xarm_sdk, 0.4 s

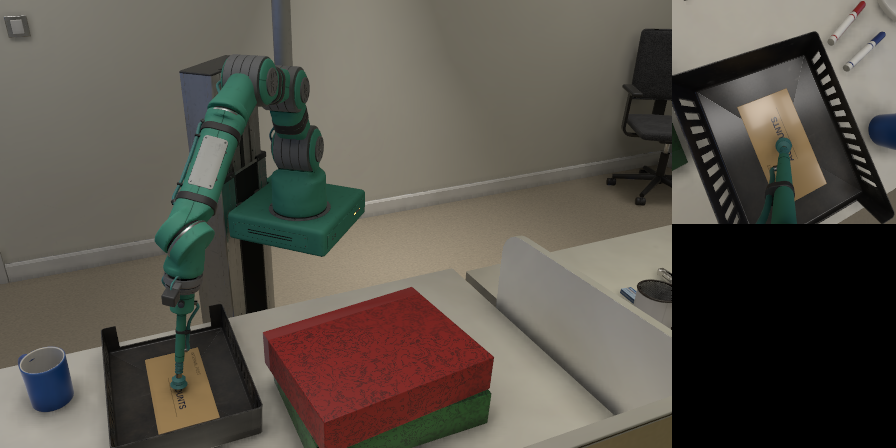R 122 -658 17, -5 -19 -98, -84 -52 15, 40. Camera 770 -1370 824, -36 82 -45, 92 40 -1
arm.set_servo_cartesian([121.9, -658.4, 16.6, 171.5, -7.4, -57.0])
arm.set_gripper_position(850)

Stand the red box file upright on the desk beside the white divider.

arm.set_servo_cartesian([165.0, -649.8, 81.2, 169.5, -21.5, -51.6])
